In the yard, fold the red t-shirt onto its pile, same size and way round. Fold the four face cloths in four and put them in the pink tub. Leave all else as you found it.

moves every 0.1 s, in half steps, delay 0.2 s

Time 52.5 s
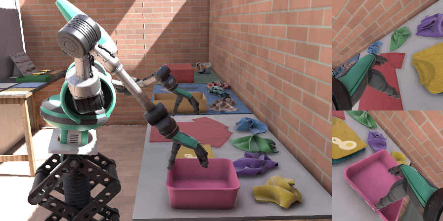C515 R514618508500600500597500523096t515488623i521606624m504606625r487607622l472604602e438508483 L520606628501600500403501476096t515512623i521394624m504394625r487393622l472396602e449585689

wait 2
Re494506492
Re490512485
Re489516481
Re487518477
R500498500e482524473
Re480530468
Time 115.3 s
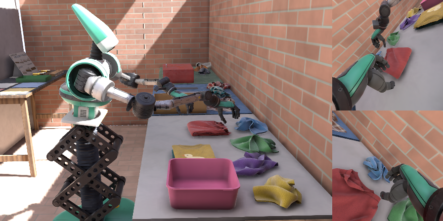C515 R579625664532594515585465540045t515517624i521577625m504577625r487577621l472579609e471590602 L522625701524596482423530557045t515483624i521423625m504423625r488423622l473420609e439595790

R427494491497490508500 L506504490502492504500
R423500493497490508500 L506504490502492504500
R420502495497490508500 L504504489504492503500
R420508495495490509500e471498454 L505504488504492503500
R422510496495490509500e473496458 L505506488502492504500
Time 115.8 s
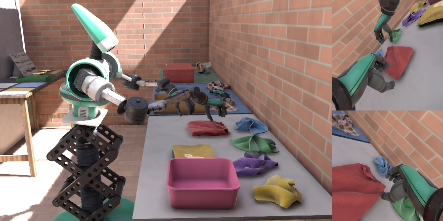C515 R560622662526596514583470547045t515517624i521577625m504577625r487577621l472579609e464591587 L523626699522596486418527551045t515483624i521423625m504423625r488423622l473421609e442597786

R428514497496492506500e474498464 L508508489502492504500
R434520501496494506500 L510510488502492504500
R439532507498494505500 L513520485504492503500
R445548511498494505500 L516530483502494504500
R463556511 L518538487501496502500
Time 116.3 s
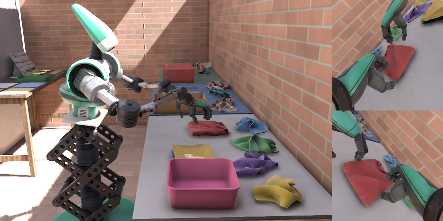C515 R540626661520597513581477554045t515517624i521577625m504577625r487577621l472579609e456592577 L525628696520597489414523546045t515483624i521423625m504423625r488423622l473421609e446600782

R479554508 L516540492500496500500
R494544505 L510540497e501508493
R501532502 L507532501e499504498
R503518501 L503518501
hold
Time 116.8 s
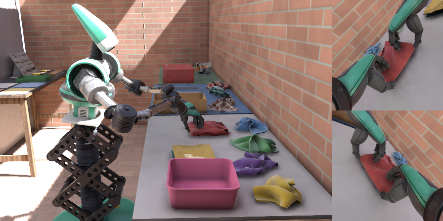C515 R532639663517598512580479556045t515517624i521577625m504577625r487577621l472579609e452597576 L529638693519598491412521542045t515483624i521423625m504423625r488423622l473421609e448604777

hold
hold
R500504500 L500504500
R500508500 L501508502
R500510500 L500510500
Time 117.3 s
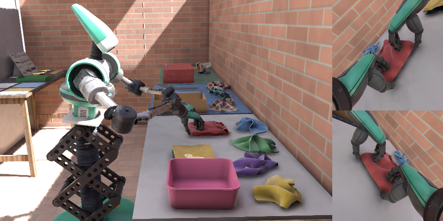C515 R532641663517598512580479556045t515517624i521577625m504577625r487577621l472579609e452598576 L530640693519598491412521543045t515483624i521423625m504423625r488423622l473421609e447604776

R500508500 L500510500
R500506500
hold
hold
Rt500503500i500498500m500498500r500498500l500498500 Lt500498500i500501500m500501500r500502500l500502500
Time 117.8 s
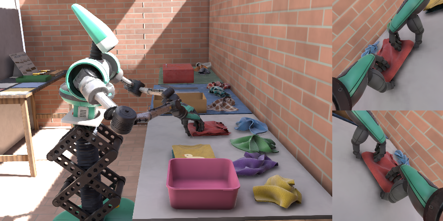C515 R532643663517598512580479556045t515517624i521577625m504577625r487577621l472579609e452598577 L530642693519598491412521542045t515483624i521423625m504423625r488423622l473421609e447605776

R503500501t500506500i500495500m500495500r500495500l500495500 L502504499t500495500i500505500m500505500r500505500l500505500
Ri500495500m500495500l500495500 Lr500505500l500505500
R504500503t500505500i500495500m500495500r500495500l500495500 L504504498i500504500m500504500r500505500l500505500
Rt500504500i500495500m500495500r500495500l500495500 Lt500496500i500504500m500505500r500505500l500505500
Rt500504500i500495500m500495500r500495500l500495500 Li500504500r500505500l500505500
R503500501t500504500i500494500m500494500r500495500l500495500 L502504499t500496500i500505500m500505500r500505500l500505500
Rt500504500i500494500m500494500r500495500l500495500 Lt500496500i500505500m500505500r500505500l500505500
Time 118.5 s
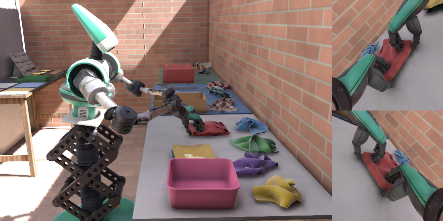C515 R533643663517598512580479556032t515524624i521571626m504571626r487570621l472572609e452598577 L530642693519598491412521542036t515479624i521428625m504429625r488430622l472428609e447605776

Rt500504500i500494500m500494500r500495500l500495500 L504502498t500496500i500505500m500505500r500505500l500505500
R501502502t500505500i500494500m500494500r500495500l500495500 Lt500496500i500505500m500505500r500505500l500505500
Ri500493500m500494500r500495500l500495500 L502502499t500496500i500505500m501505500r500505500l500505500
R503500501t499505500i500493500m500493500r500495500l500495500 Lt500495500i500506500m501505500r500506500l500505500
Rt499505500i500492499m500493499r500495500l500495500 L502502499t500495500i500506500m500506500r500506500l500505500
